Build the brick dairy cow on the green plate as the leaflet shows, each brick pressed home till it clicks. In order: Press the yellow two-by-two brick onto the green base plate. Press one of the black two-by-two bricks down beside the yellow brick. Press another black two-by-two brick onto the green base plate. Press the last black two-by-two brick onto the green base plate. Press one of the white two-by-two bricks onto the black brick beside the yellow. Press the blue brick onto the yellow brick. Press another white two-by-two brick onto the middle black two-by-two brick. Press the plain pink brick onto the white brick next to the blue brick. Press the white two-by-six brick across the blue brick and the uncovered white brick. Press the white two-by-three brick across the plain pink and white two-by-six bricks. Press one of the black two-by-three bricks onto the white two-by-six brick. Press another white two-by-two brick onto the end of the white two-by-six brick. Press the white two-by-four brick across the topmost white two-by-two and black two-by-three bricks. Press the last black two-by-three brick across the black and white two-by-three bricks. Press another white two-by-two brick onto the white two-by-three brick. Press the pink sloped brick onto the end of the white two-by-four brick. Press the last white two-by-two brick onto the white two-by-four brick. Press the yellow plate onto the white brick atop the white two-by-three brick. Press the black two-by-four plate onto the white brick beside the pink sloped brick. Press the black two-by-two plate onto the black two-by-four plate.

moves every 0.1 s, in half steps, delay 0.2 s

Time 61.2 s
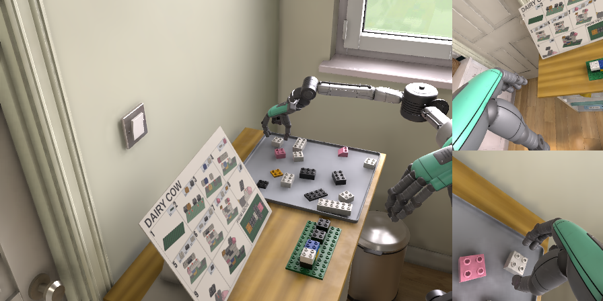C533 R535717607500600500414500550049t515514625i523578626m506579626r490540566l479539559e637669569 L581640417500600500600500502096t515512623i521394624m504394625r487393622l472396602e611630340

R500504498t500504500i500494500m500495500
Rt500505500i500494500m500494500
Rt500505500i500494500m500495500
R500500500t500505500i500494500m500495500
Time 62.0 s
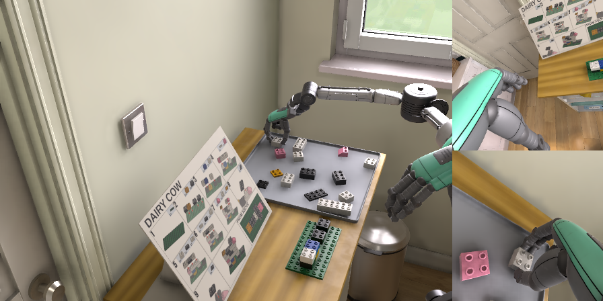C533 R535721607500600500414500550029t515523625i524566626m507567626r490540566l479539559e637669569 L581640417500600500600500502096t515512623i521394624m504394625r487393622l472396602e611630340

R509446443t501514497i499494498m499495498l501500497
R512458414i499493498m499494498r500500497
R516476397500498500500r500500497l501501498
R516488389r500500497l501501498
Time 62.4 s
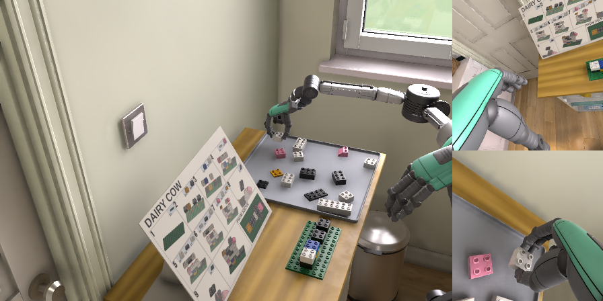C533 R536712602500600500414500550027t515524624i524566625m506567625r490540564l479539557e639670569 L581640417500600500600500502096t515512623i521394624m504394625r487393622l472396602e611630340

R516494387500496498500r500500497l500500498
R515496384r500500497l500500498
R515498384
R515496384498498500500r500501498l500501498
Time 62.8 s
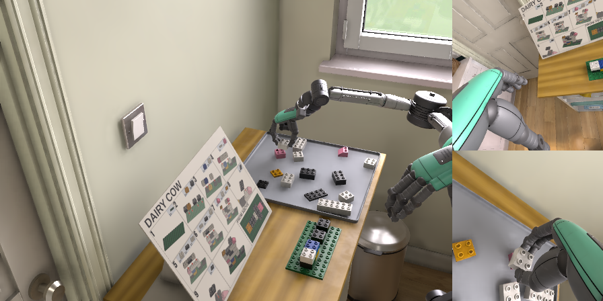C533 R539708580500600501413499549027t515524624i524566625m506566625r490540560l479540555e644676569 L581640417500600500600500502096t515512623i521394624m504394625r487393622l472396602e611630340

R516496387498496500500
R514496386
R514496386499496498500r499501499l500501499
R515496384
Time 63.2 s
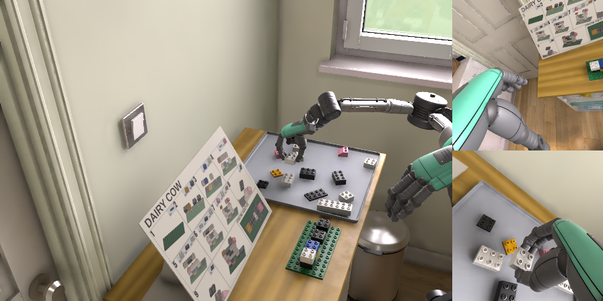C533 R542708557500600501412499548027t515524624i524566625m506566625r491541558l479541552e644676569 L581640417500600500600500502096t515512623i521394624m504394625r487393622l472396602e611630340

R515496384498496500500
R517496385m500495498r500501499e457448492
R516496387498496500500e448446484
R515496384e439440478
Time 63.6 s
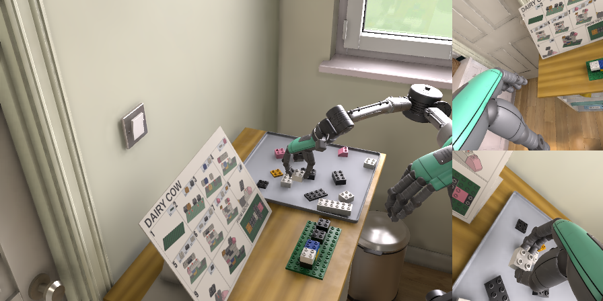C533 R544707534500600501411500546027t515524624i524566625m506566625r490542557l478542551e638668569 L581640417500600500600500502096t515512623i521394624m504394625r487393622l472396602e611630340

R515496384500496500500
R515498384
R516502387498498500500
R514510396498498500500
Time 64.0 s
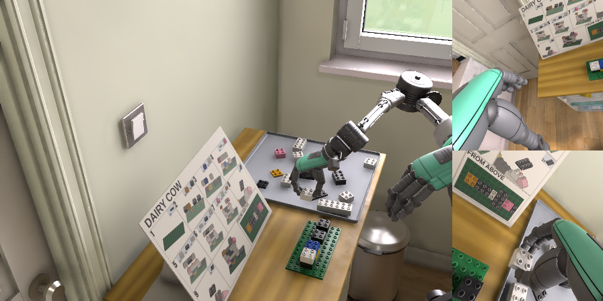C533 R548707511500600501410500544027t515524624i524566625m506566625r490542556l478542551e627656564 L581640417500600500600500502096t515512623i521394624m504394625r487393622l472396602e611629340

R513520411
R507530442e453482462
R504532474e473504483
R499522494
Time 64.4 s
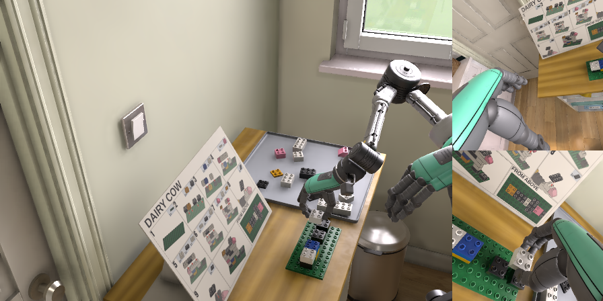C533 R550709490500600501410500543027t515524624i524566625m506566625r490542556l478542551e612643553 L581640417500600500600500502096t515512623i521394624m504394625r487393622l472396602e611629340

R500508500
hold
hold
hold
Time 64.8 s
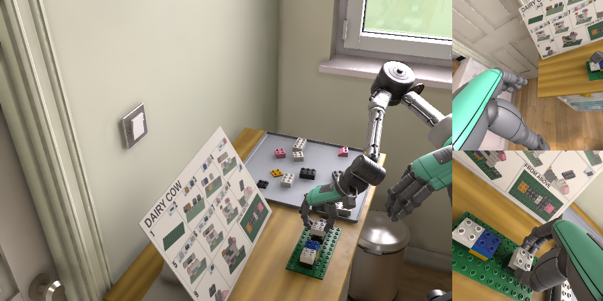C533 R551714486501600500410500543027t515524624i524566625m506566625r490542556l478542551e608644551 L581640417500600500600500502096t515512623i521394624m504394625r487393622l472396602e611629340

hold
R501500502
hold
hold
R500498500
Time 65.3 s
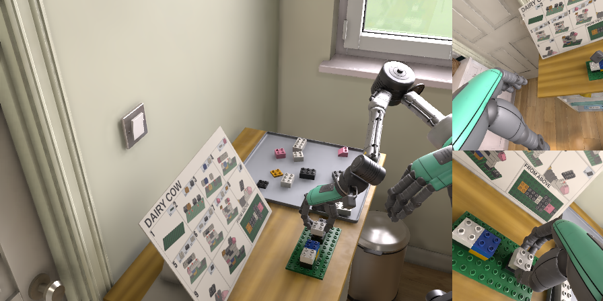C533 R551713486500600500410500543027t515524624i524566625m506566625r490542556l478542551e609644551 L581640417500600500600500502096t515512623i521394624m504394625r487393622l472396602e611630340

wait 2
R502500500
R504502499498502500500
R504504499
R502506499500502498500
R500508500
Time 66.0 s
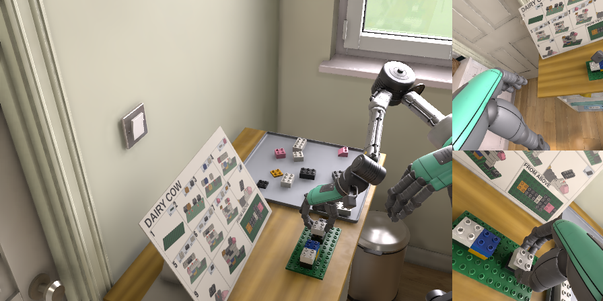C533 R551714487501600500410501544027t515524624i524566625m506566625r490542556l478542551e609644551 L581640417500600500600500502096t515512623i521394624m504394625r487393622l472396602e611630340

R500508500
R500506500
hold
hold
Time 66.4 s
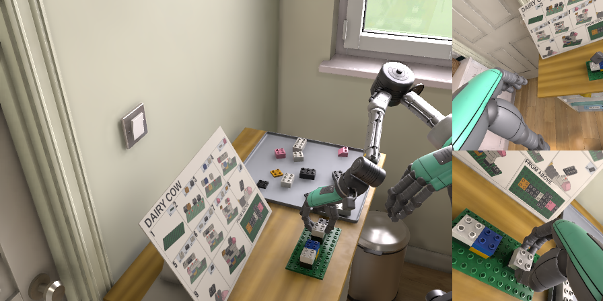C533 R551715486501600500410501544027t515524624i524566625m506566625r490542556l478542551e608644551 L581640417500600500600500502096t515512623i521394624m504394625r487393622l472396602e611630340

R500498500
R500496500
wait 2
R502502500
R502506500
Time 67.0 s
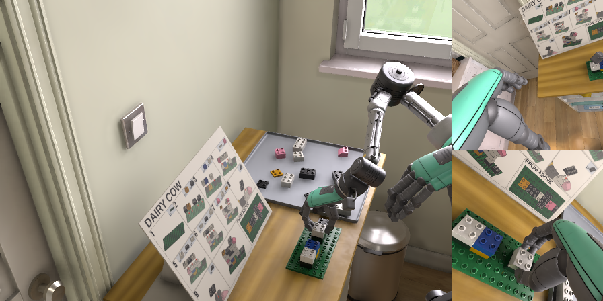C533 R551715486502600500410501544027t515524624i524566625m506566625r490542556l478542551e608644551 L581640417500600500600500502096t515512623i521394624m504394625r487393622l472396602e611630340

hold
Rt502513497r500501499
hold
hold
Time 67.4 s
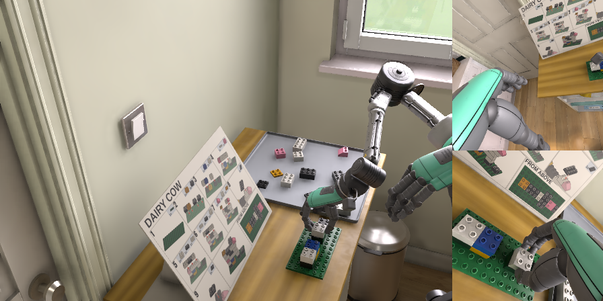C533 R551715487501600500410501544027t515524624i524566625m506566625r490543556l478542551e608644551 L581640417500600500600500502096t515512623i521394624m504394625r487393622l472396602e611629340

R500512500t503519495i498490497m500492497r500500501
R500518500t503526492i498486496m500489496
R500524500t504527492
R500524500r500500499
R500524500t502527491m499489496
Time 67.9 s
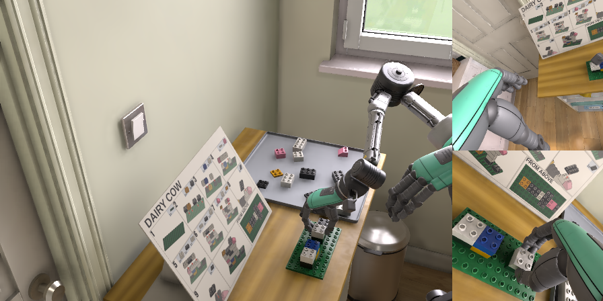C533 R551716486501600500410501544026t515525624i523565625m507566624r490543557l478542551e608644551 L582640417500600500600500502096t515512623i521394624m504394625r487393622l472396602e611629340

hold
hold
R501512502500500498500t501514497i499494498m500494498
R501502502t501500500i500501500m501500500
R501502502t500499500m500501500
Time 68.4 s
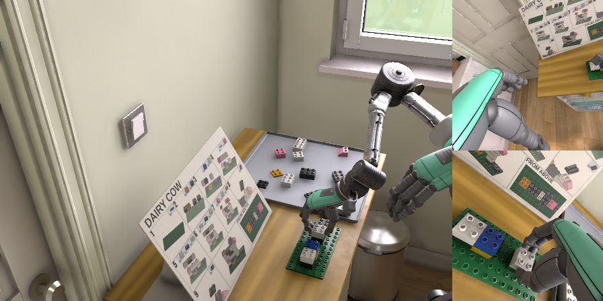C533 R551717486500600500410500544026t514525624i523565625m506565624r490543556l478542551e607645551 L582640417500600500600500502096t515512623i521394624m504394625r487393622l472396602e611630340

R502500500t500499500i500501500m500501500
R502484500t500499500i500502500m500502500
R501464504t500498500i500503500m500503500
R495454532500498500500t500492500i500510500m500509500r500500503l500499503
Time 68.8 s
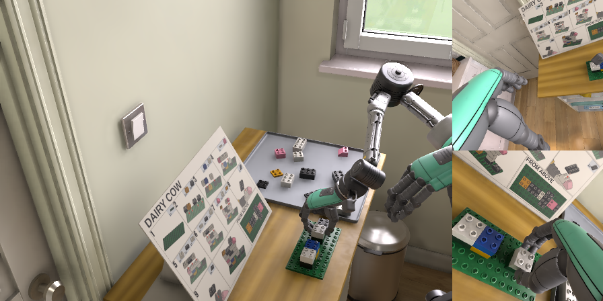C533 R551717486501600500410501544030t515522624i523567625m506567624r490543556l478542551e608644551 L581640417500600500600500502096t515512623i521394624m504394625r487393622l472396602e611630340

R489458563500496500500t500489500i500514500m500513501r500499504
R486474593500490500500t500492500m500511501r500498507l501498506e576554563
R483488609500484500500e585576565
R481500617500480500500r500500503l500500503e588586555
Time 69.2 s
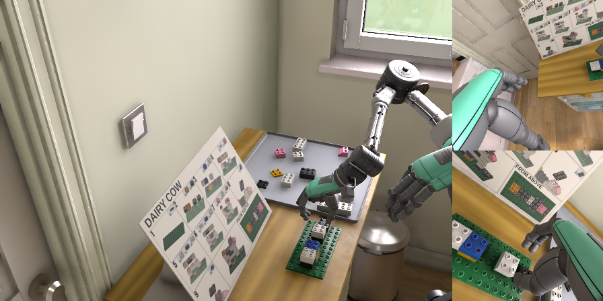C533 R550709492501600500410501543047t515515624i523577625m507576625r490542559l478541553e615645556 L581640417500600500600500502096t515512623i521394624m504394625r487393622l472396602e611630340

R481502617502480500500r500500502l500500502e584588544
R483504615502478500500r500500502
R483506615502478500500
R481504617502476500500r500499501l500500501
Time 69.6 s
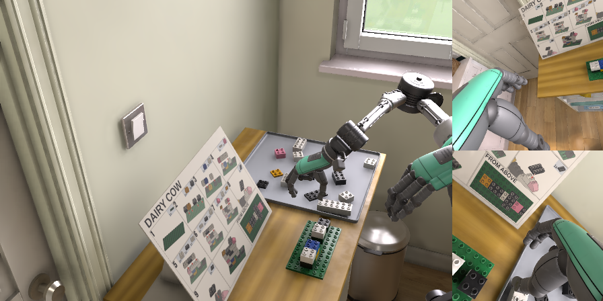C533 R547708515501600499405501531056t515511624i523582625m507582625r490541564l478540558e632662567 L581640417500600500600500502096t515512623i521394624m504394625r487393622l472396602e611630340

R481504617502476500500
R483504615502478500500
R484504613502478500500
R482504613500478500500
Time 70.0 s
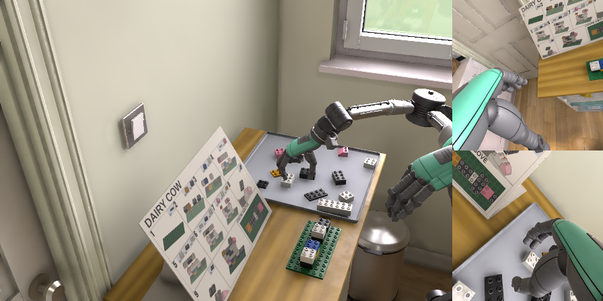C533 R543708538501600500401501515056t515511624i523582625m507582625r490540566l478539559e644675569 L581640417500600500600500502096t515512623i521394624m504394625r487393622l472396602e611630340

R481502615500476502500
R481504615501478502500
R482504613501478502500
R482508605502484500500
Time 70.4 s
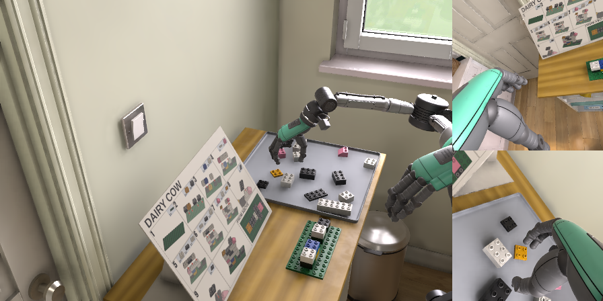C533 R539709561501600499400501500056t515511624i523582625m507582625r490540566l478539560e646678569 L581640417500600500600500502096t515512623i521394624m504394625r487393622l472396602e611630340

R485512593502488500500
R488520567
R492522541
R497514520
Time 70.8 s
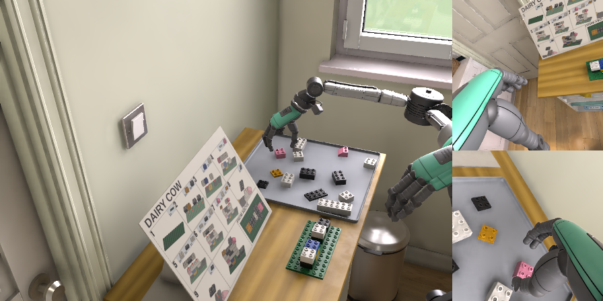C533 R536711583501600500401501488056t515511624i523582625m507582625r490540566l478539560e640672569 L581640417500600500600500502096t515512623i521394624m504394625r487393622l472396602e611630340

R501506506
hold
hold
hold
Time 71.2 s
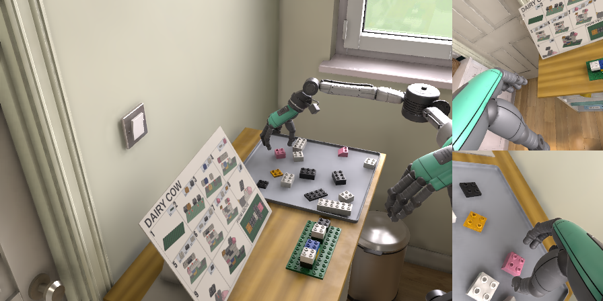C533 R535714589500600500401500487056t515511624i523582625m507582625r490540566l478539560e638669569 L581640417500600500600500502096t515512623i521394624m504394625r487393622l472396602e611630340

hold
hold
hold
R500500498
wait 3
R500514502t500505500i500495500m500495500
R501530502500498500500
R501536502t500505500i500495500m500495500
